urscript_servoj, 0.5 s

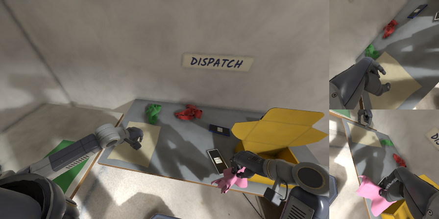R joints 71 16 -44 128 49 -111 -35, 348 -234 175, 0 1 -100, 77 64 1, 0, tips 14 34 125, 20 48 125, 4 50 125, -12 47 122, -28 49 109. L joints 78 61 -101 119 42 -63 32, 432 215 123, 0 0 -100, -97 26 0, 16, tips 15 -26 124, 15 -69 125, 7 -44 74, -10 -40 66, -21 -39 59. Torso joints 616. Base. Head 10 42. Camera 115 15 684, 73 13 -67, 17 -98 0
servoj([1.2310, 0.2738, -0.7691, 2.2420, 0.8540, -1.9460, -0.6169]) # right
rq_move(254) # right
set_thumb([0.014, 0.034, 0.125]) # right
set_index([0.020, 0.048, 0.125]) # right
set_middle([0.004, 0.050, 0.125]) # right
set_ring([-0.012, 0.047, 0.122]) # right
set_little([-0.028, 0.049, 0.109]) # right
servoj([1.3560, 1.0700, -1.7622, 2.0742, 0.7253, -1.0917, 0.5510]) # left
rq_move(214) # left
set_thumb([0.015, -0.026, 0.124]) # left
set_index([0.015, -0.069, 0.125]) # left
set_middle([0.007, -0.044, 0.074]) # left
set_ring([-0.010, -0.040, 0.066]) # left
set_little([-0.021, -0.039, 0.059]) # left
set_torso([0.616])
set_base([0.000, 0.000, 0.0000])
set_head([0.1747, 0.7346])

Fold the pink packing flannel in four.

servoj([1.3887, 0.2101, -0.6461, 2.2489, 0.7964, -1.9782, -0.6824]) # right
rq_move(255) # right
set_thumb([0.016, 0.048, 0.121]) # right
set_index([0.020, 0.043, 0.123]) # right
set_middle([0.004, 0.048, 0.124]) # right
set_ring([-0.012, 0.048, 0.122]) # right
set_thumb([0.015, -0.025, 0.125]) # left
set_middle([0.007, -0.044, 0.073]) # left
set_little([-0.020, -0.039, 0.059]) # left
